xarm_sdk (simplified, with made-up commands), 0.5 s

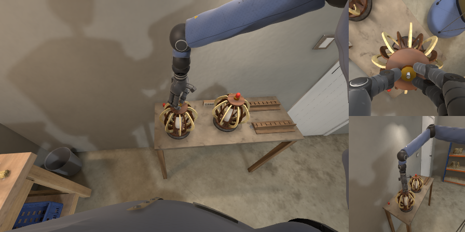R 673 55 263, 0 0 -100, -85 53 0, 21, tips 0 -22 177, 15 22 178, -15 21 178. Base. Head 8 53. Camera 132 7 864, 60 8 -80, 14 -99 0
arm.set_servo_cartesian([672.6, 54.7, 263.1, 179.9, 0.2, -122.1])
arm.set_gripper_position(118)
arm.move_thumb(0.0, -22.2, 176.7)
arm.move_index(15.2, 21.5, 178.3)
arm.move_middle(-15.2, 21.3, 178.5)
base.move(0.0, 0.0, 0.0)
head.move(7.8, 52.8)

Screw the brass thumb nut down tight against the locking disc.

arm.set_servo_cartesian([670.8, 53.8, 262.6, 180.0, 0.0, -175.3])
arm.set_gripper_position(37)
arm.move_thumb(0.0, -13.7, 173.8)
arm.move_index(15.2, 14.0, 176.0)
arm.move_middle(-15.2, 13.3, 175.5)
